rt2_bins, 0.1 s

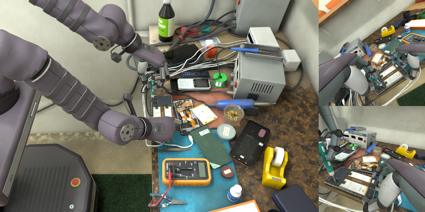R 637 15 796, 5 50 -86, 100 0 6, 39, tips 15 4 134, 14 82 135, 7 35 80, -9 32 70, -22 32 62. L 608 113 895, 2 -9 -100, -100 6 -2, 3, tips 15 -33 139, 24 -49 140, 7 -54 141, -9 -29 61, -22 -33 54. Camera 605 -506 1549, 3 63 -78, 100 -4 1

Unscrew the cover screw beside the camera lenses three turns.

0 128 128 128 128 128 128 172 128 128 128 128 128 128 128 128 128 128 128 128 128 128 128 128 129 129 128 127 108 255 128 128 128 128 128 128 128 128 128 128 128 128 128 128 128
